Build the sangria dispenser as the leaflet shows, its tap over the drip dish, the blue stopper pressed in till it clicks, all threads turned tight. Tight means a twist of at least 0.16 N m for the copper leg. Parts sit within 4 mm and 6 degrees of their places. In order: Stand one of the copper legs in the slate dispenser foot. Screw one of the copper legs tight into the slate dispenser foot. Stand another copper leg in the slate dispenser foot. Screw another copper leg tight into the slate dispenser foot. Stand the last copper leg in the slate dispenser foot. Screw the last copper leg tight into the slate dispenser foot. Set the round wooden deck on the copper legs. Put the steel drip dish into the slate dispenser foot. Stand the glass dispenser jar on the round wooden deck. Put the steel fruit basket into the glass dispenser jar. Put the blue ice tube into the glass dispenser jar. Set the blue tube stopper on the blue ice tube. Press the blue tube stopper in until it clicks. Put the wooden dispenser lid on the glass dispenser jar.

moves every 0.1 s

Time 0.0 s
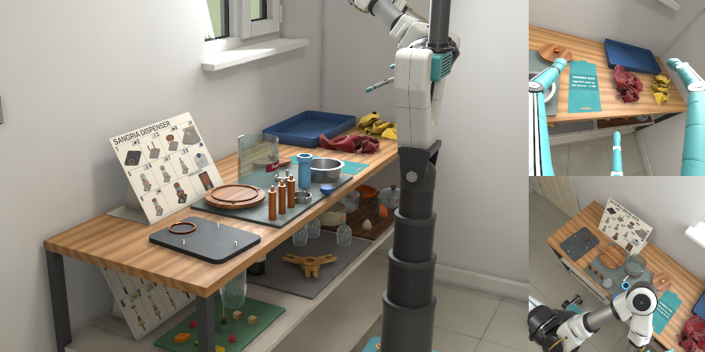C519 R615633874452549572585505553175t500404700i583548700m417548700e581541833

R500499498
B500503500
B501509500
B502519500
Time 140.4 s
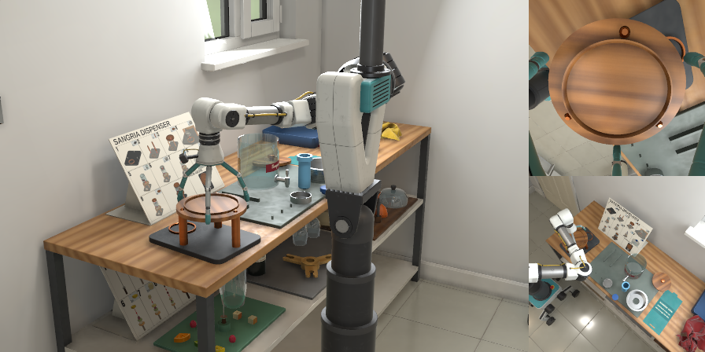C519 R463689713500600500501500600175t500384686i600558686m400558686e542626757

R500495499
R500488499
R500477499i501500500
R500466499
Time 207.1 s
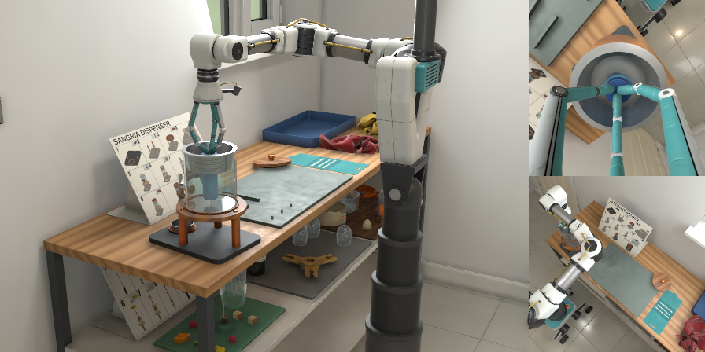C519 R463645714499600501478500403003t500488696i505503696m495503696e530574775

R500515495i495497498
Rt500505500i496498499m504497499
R500512495m504498499
R500503496t500498502i503502501m497502501
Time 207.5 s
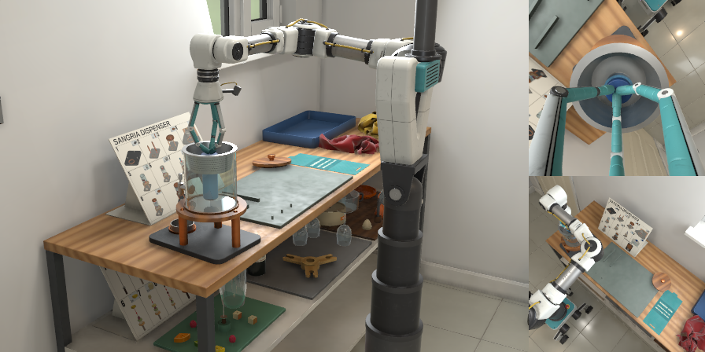C519 R463645714499600501477501403002t500489696i505502696m496502696e530574775

R500493497t500486503i515509503m484509503
R501490497t500478504i524514504m476514504
R501490499t500478503i522513503m478513503
R502492499i511507501m489507501
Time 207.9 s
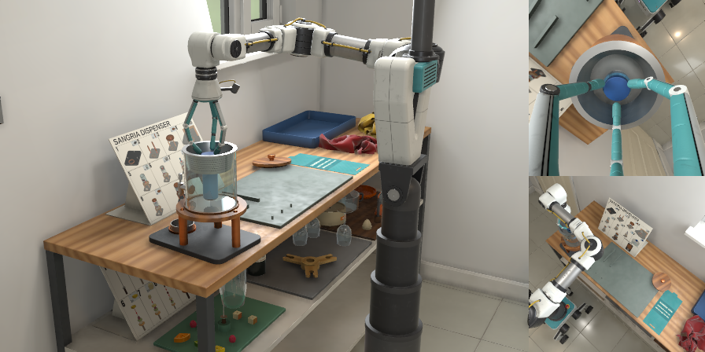C519 R462643713500600500478500402050t500467700i527515700m473515700e530573775

Rt500498500i503502500m497502500
hold
R501500499
R501501499
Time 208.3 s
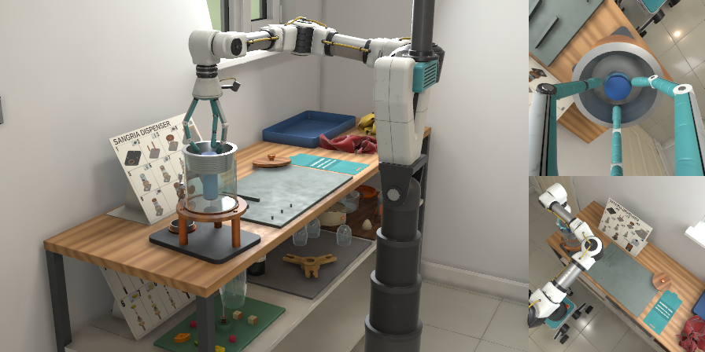C519 R463642713500600500478500403057t500465700i530517700m470517700e530573776

R501503498e500500500
R501507498e500500500
R501509498e499502499
R501510498
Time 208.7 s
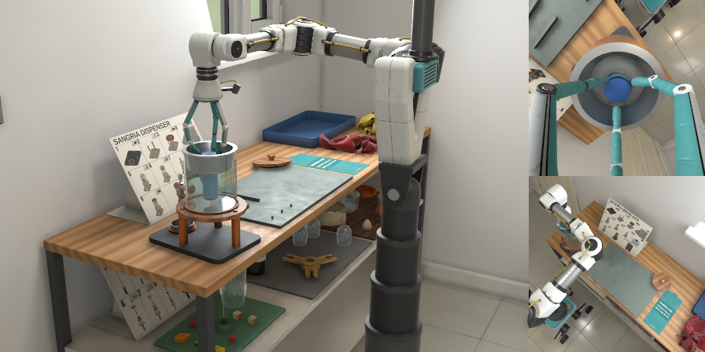C519 R463644713500600500478500403057t500465700i530517700m470517700e531573776

R501509498
R500506499
hold
hold
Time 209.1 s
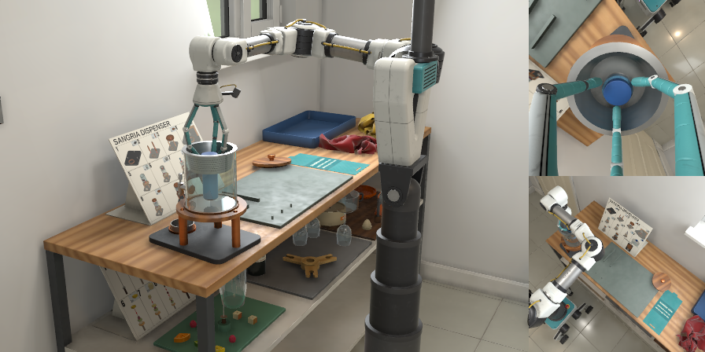C519 R463646714500600500478500403057t500465700i530517700m470517700e530574776

hold
Rt500504500i497499500m503499500
Rt500506500i492496500m508496500
R501499498t500506500i495497500m505497500
Rt500506500i496497500m505497500
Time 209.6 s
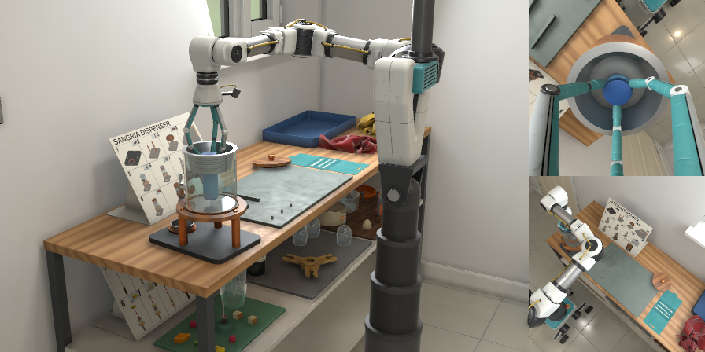C519 R463647714500600500478500403046t500471700i525515700m475515700e530574776

Rt500503499i496498499m504498499
Rt500509497i487493496m513493496
Rt500516494i478488492m522487492
Rt500520494i473485490m527484490
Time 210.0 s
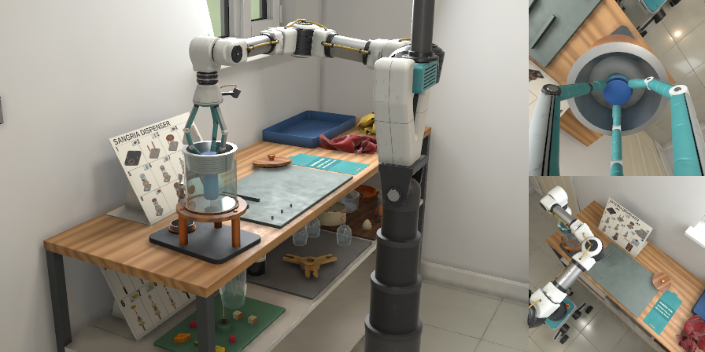C519 R463647713500600500478500403041t500474699i524514699m476514699e530574776

hold
R501496498t500518495
R501493498
R501491498m527485490
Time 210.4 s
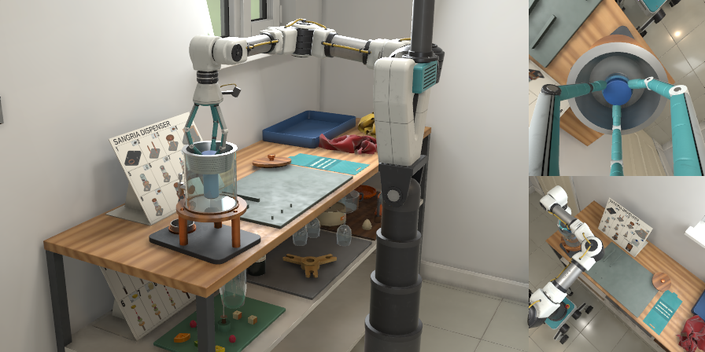C519 R463645713500600500478500403041t500475698i523513699m476514699e530574776

R501491499
R500493499
R500495499
hold
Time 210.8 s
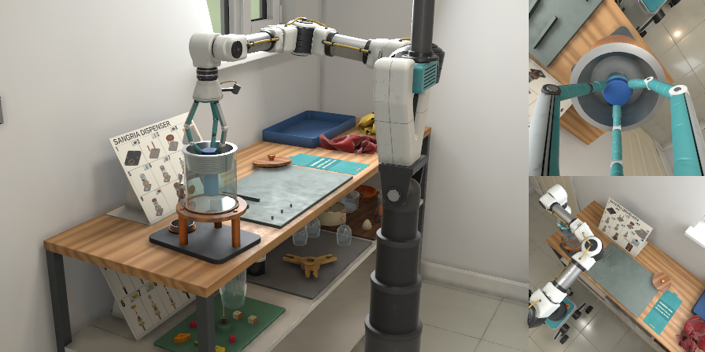C519 R463644714500600500478500403041t500475698i524513699m476514699e531573776

hold
hold
R501502498
R501505498
R501508499
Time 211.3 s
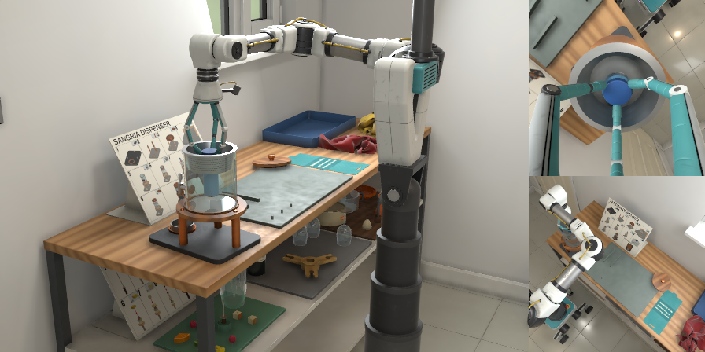C519 R463645713500600500478500403041t500475698i524513699m476514699e531573776

R500508499
hold
hold
R501500498
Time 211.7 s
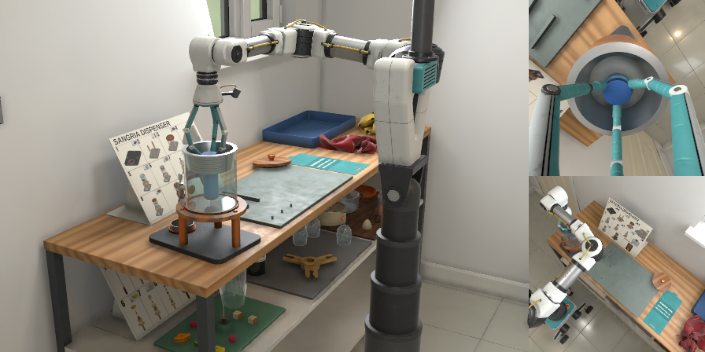C519 R463647714500600500478500403041t500475698i524513699m476514699e530574776

Ri473487491
hold
hold
Rt500509498i486493496m514492496
Rt500499500i500499500m501500500
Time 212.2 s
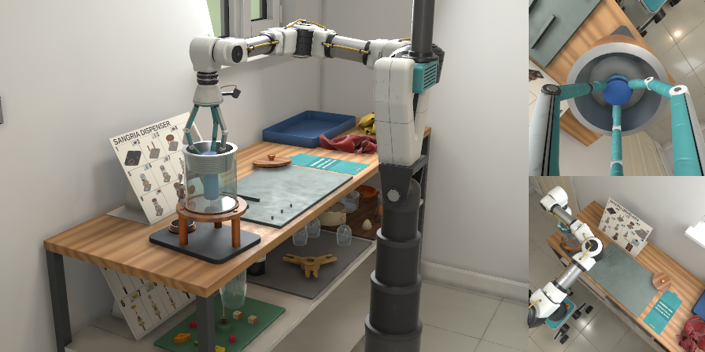C519 R463647713500600500478500403041t500474698i524514699m476514699e530574776

Ri501500500m499500500
Rt500499500i501501500m499501500
Rt500499500i501501500m499501500
Rt500498500i502501500m498501500
Rt500495500i504502500m497502500
Rt500495501
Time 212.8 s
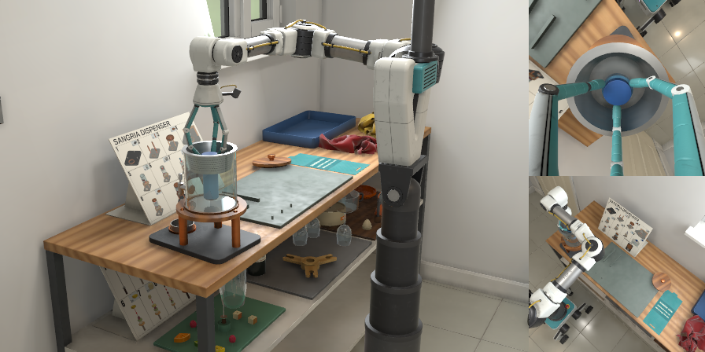C519 R463647713500600500478500403050t500470699i528516699m472516700e530575776

Rm498501500
Rt500498500
Rt500499500
R500498499
R500492499
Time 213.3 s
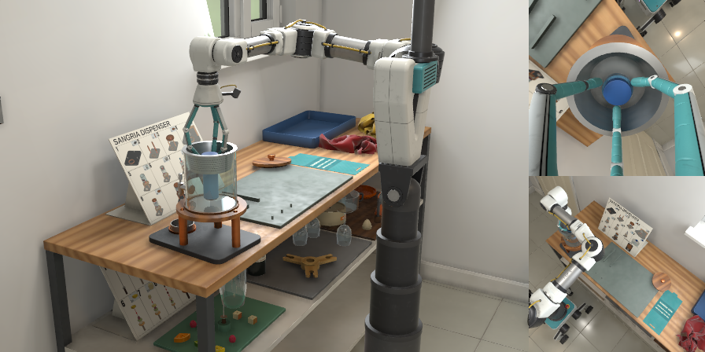C519 R463646714500600500478500403056t500466699i529517699m470517700e530574776

R501482498
R503472505502500500500
R507466518503498501500
R511469535505497502500e518480522
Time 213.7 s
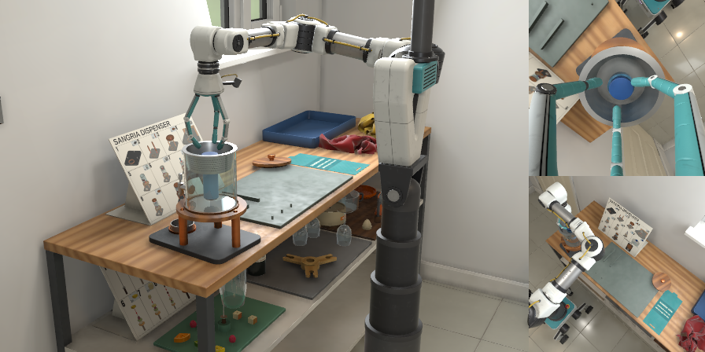C519 R464638717499600502479502402056t500466699i530517699m470517700e531571777

R516481551507495502500
R519492561508494502500
R520501565509493502500
R520506565509493502500
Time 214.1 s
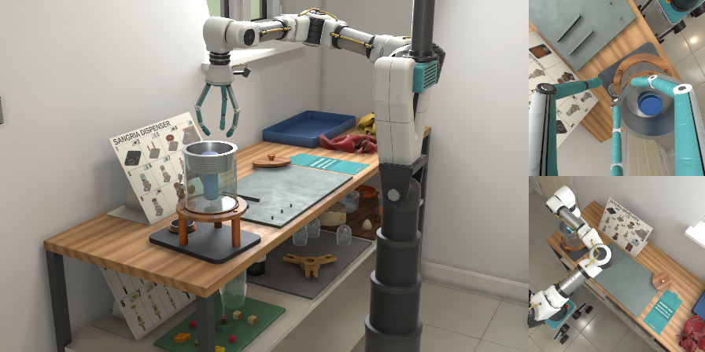C519 R469635738496599510485509402056t500466699i530517699m470517700e541567788

R520511564509493501500e534503536
R520515563509494501500
R519519563509494500500
R519521562510494500500
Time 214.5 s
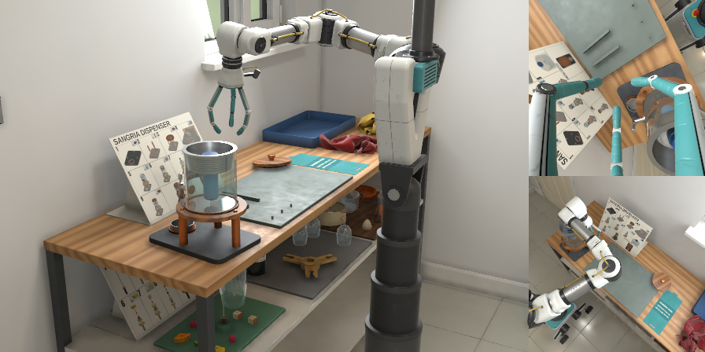C519 R475641760493598519492519402056t500466699i530517699m470517700e552569800

R519523562510494500500
R519523561510494500500e535511526
R519523562509494500500e535511524
R519523561509494500500e538511524
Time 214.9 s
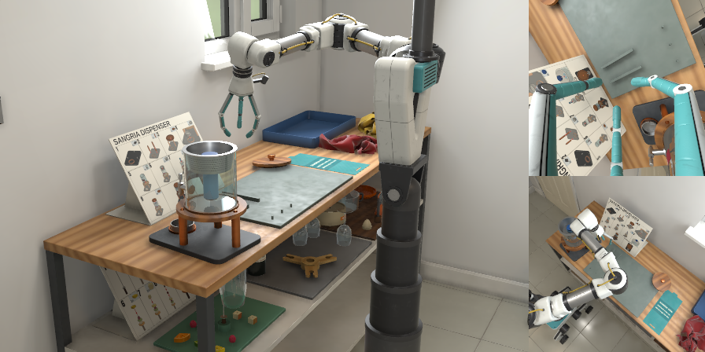C519 R481648782492595529499529404056t500466699i530517699m470517700e563573809

R519523562509494500500e536513521
R519523562509494501500e538513520
R519523562510494501500
R519523562510494501500
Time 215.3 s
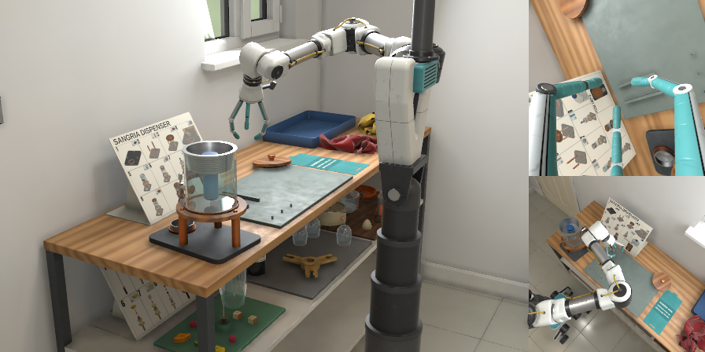C519 R487656804489592538505539408056t500466699i530517699m470517700e575577816

R520523562510494500500
R519523562509494500500
R520523562509494500500
R519523562509494501500e535511511
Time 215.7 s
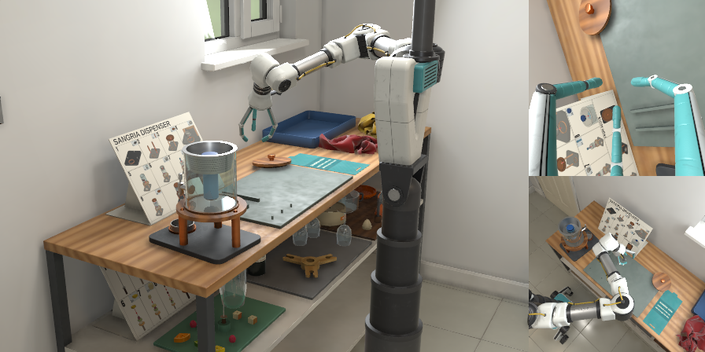C519 R493664825486588546512547413056t500466699i530517699m470517700e587582820

R520523562510494501500
R520523562510494501500
R520523562510494501500
R519523562509494501500
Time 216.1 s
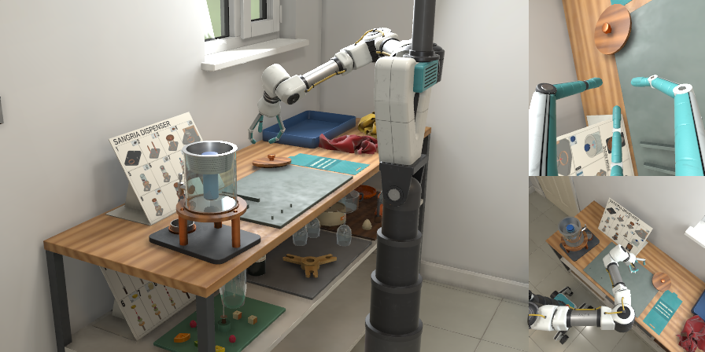C519 R499672847482582554517556419056t500466699i530517699m470517700e597586823

R519523562509494501500
R519523563509494500500e522512502
R520523563510494500500e521511501
R520523563510494501500e516512501
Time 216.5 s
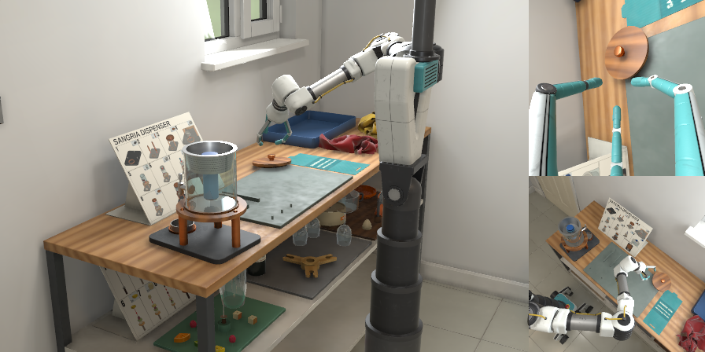C519 R505680869478577560522564427056t500466699i530517699m470517700e605590823

R520523561509493501500e516513500
R518520556508494501500e510512500
R515516546507495501500
R510511531505497501500
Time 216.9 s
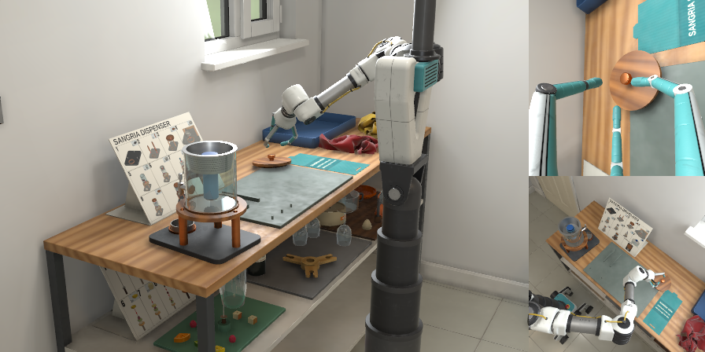C519 R510687888474571565526570434056t500466699i530517699m470517700e609593823

hold
R503500505502499500500
R501499500
hold
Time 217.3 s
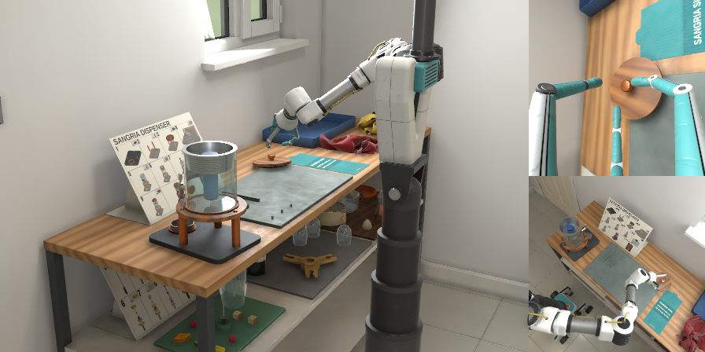C519 R511688890473570566527572436056t500466699i530517699m470517700e610594823

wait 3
R500497498
hold
hold
R499504502
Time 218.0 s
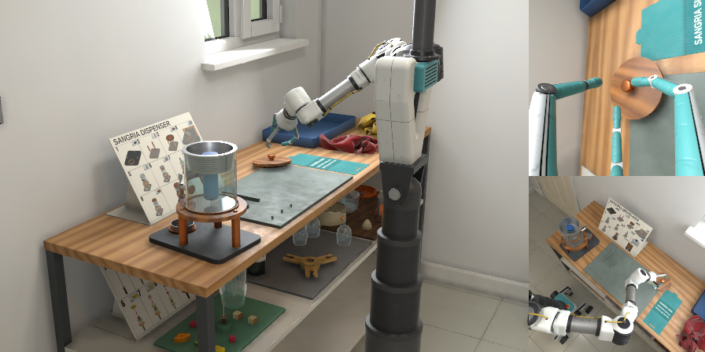C519 R510687890473570566527572436056t500466699i530517699m470517700e609594823

R497511507
R495521512
R493526514
R493527514
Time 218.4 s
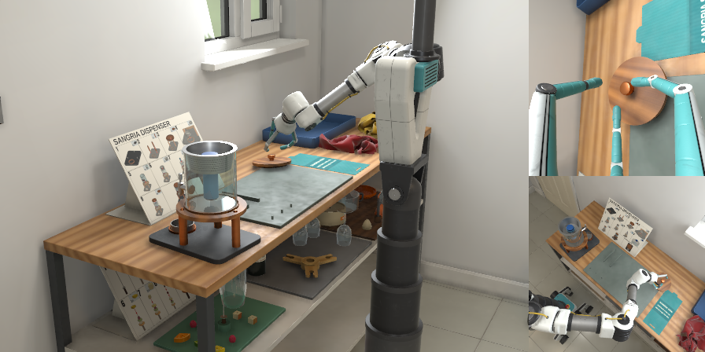C519 R509692893473570566527572436056t500466699i530517699m470517700e605597823

R494524513
R495521512
R497517509
R498511505
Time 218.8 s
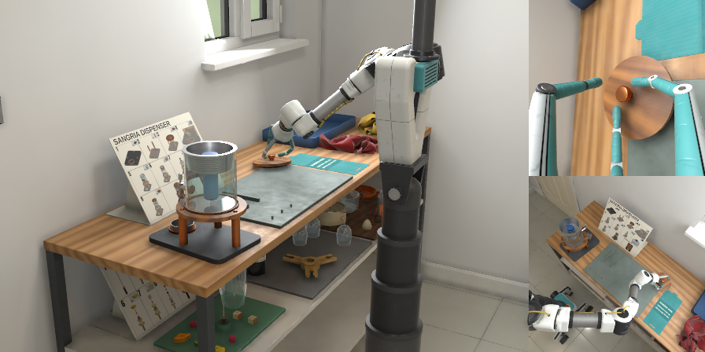C519 R507702899473570566527572436056t500466699i530517699m470517700e599602821

hold
R500500500
hold
hold
hold
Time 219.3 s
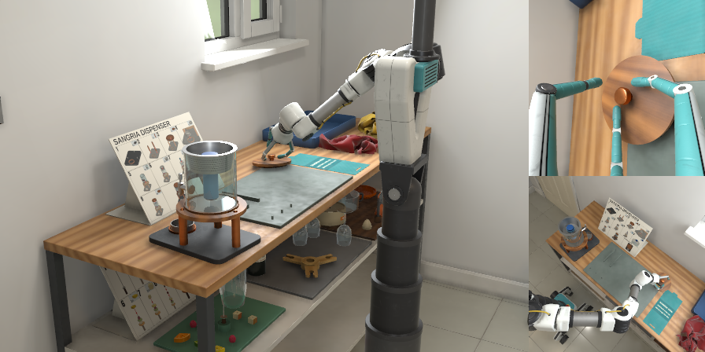C519 R507703900473570566527572436056t500466699i530517699m470517700e598604821

Ri486492500m514492500
hold
hold
Ri495498500m507496499
Ri491497499m510495498
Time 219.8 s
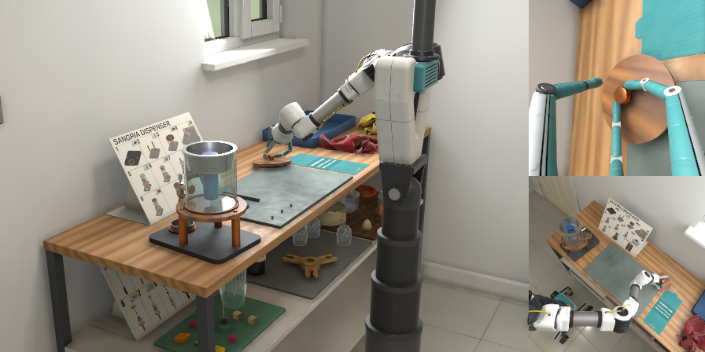C519 R507703900473570566527572436039t500466699i519510700m481510700e598604821

Ri488496498m514494497
Ri484496496m516495496
Ri482496495m518495495
Ri479496493m520496493
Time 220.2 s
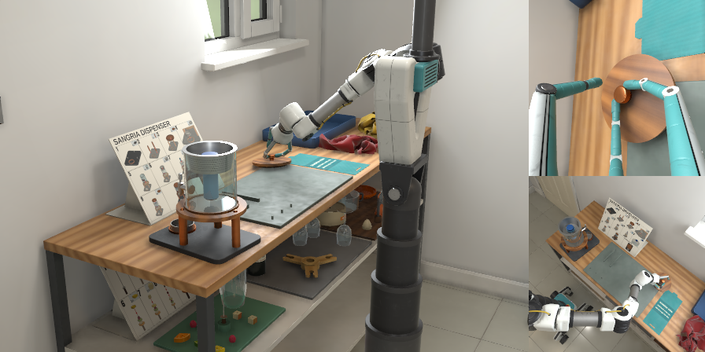C519 R507703900473570566527572436037t500466699i518509701m482508701e598604821

Ri477497493m521498493
hold
hold
R500487497
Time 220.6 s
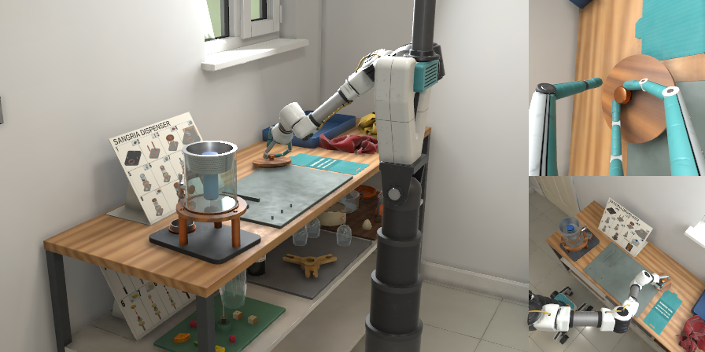C519 R507703900473570566527572436037t500466699i518509701m482509700e598604821

R500476494
R496466478500498501500
R493464460500495501500e518480505
R489464445500494501500
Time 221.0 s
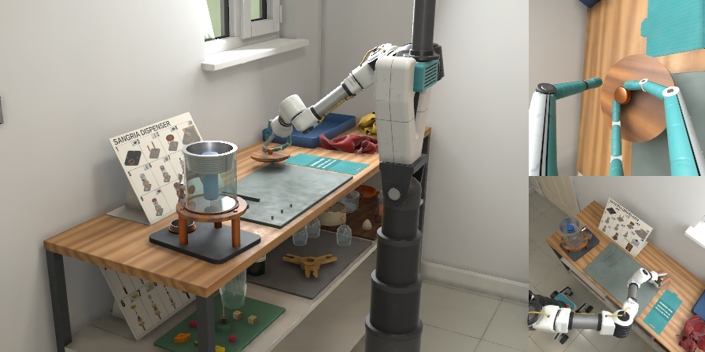C519 R505694892470569566528572437037t500466699i518509701m482509700e603599822

R487465439500493500500
R486467437500493500500
R486467437500493500500
R487467436500493501500
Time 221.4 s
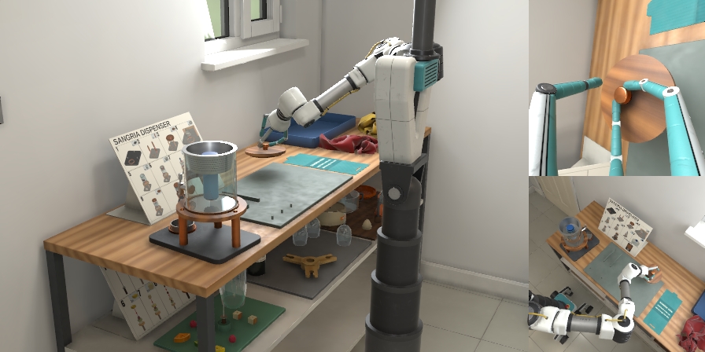C519 R500684874466569564533572439037t500466699i518510701m482509700e608594823

R487467436500493501500e504490501
R486467436501492501500e501489501
R486467437501492501500
R486468437501493500500
